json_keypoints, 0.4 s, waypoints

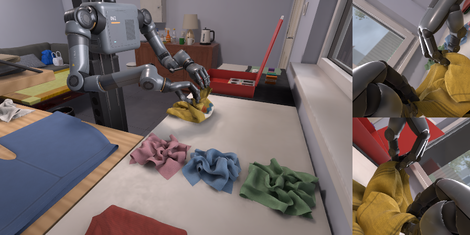R 628 -117 853, 55 20 -81, 46 74 49, 0, tips 17 44 120, 25 59 124, 6 61 125, -13 55 121. L 611 19 881, 57 -5 -82, -65 58 -49, 0, tips 16 -47 120, 25 -60 125, 6 -59 124, -13 -54 121. Base. Camera 981 -844 1199, -46 75 -47, 85 52 0
{"right": {"points": [561.0, -140.3, 949.8, 623.0, -124.1, 847.8, 632.1, -109.3, 857.7], "thumb": [16.9, 44.1, 120.4], "index": [24.6, 59.4, 123.8], "middle": [5.6, 61.2, 124.6], "ring": [-13.3, 55.2, 120.8]}, "left": {"points": [541.8, 24.7, 979.7, 604.0, 24.5, 876.6, 617.0, 12.9, 886.4], "thumb": [16.5, -47.4, 120.0], "index": [24.7, -60.0, 124.5], "middle": [5.6, -58.6, 124.1], "ring": [-13.2, -53.7, 121.3]}, "base": [0.0, 0.0, 0.000]}

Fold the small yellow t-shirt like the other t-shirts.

{"right": {"points": [553.3, -142.2, 948.6, 620.1, -125.6, 849.7, 628.7, -110.8, 860.0], "thumb": [21.2, 69.5, 106.4], "index": [22.6, 40.4, 115.6], "middle": [5.6, 50.5, 119.8], "ring": [-13.5, 55.9, 120.8]}, "left": {"points": [532.5, 22.6, 977.4, 599.6, 23.1, 877.4, 612.1, 11.4, 887.7], "thumb": [21.7, -72.1, 105.9], "index": [22.7, -39.0, 115.4], "middle": [5.6, -49.0, 119.8], "ring": [-13.3, -54.5, 121.3]}, "base": [0.2, 0.0, 0.000]}
